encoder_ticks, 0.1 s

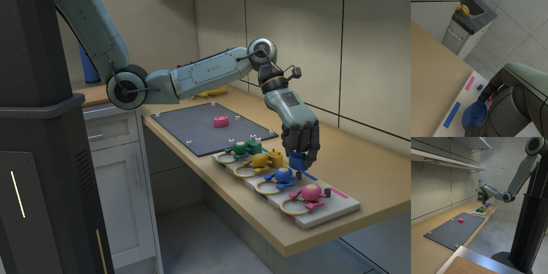R joints 73 14 91 -33 -88 60, 142 -552 82, 0 1 -100, -74 -67 -1, 31, tips 19 22 149, 20 90 150, 8 55 76, -13 52 67. Torso joints 771. Base. Camera -778 -619 493, 89 29 -36, 28 -96 -8
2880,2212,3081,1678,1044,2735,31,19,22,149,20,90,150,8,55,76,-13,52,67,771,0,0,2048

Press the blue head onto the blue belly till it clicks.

2879,2212,3062,1672,1060,2750,16,21,53,141,24,59,142,8,54,76,-13,52,67,771,0,0,2048
